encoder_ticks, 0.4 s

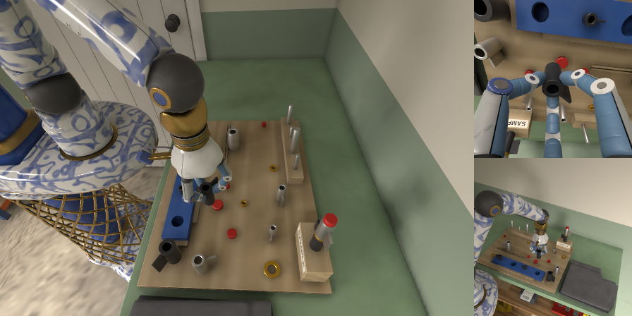R joints 43 20 18 109 -7 52 -88, 436 -196 981, 1 0 -100, 39 92 1, 21, tips 0 -19 146, 16 9 146, -17 9 146. Torso joints 535. Base. Camera 532 -466 1402, -6 64 -76, 100 4 -4
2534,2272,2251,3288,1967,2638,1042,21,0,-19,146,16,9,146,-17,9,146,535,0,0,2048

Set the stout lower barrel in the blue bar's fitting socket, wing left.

2675,2210,2296,3398,1968,2596,583,6,0,-5,140,-2,-1,136,2,-1,136,535,0,0,2048
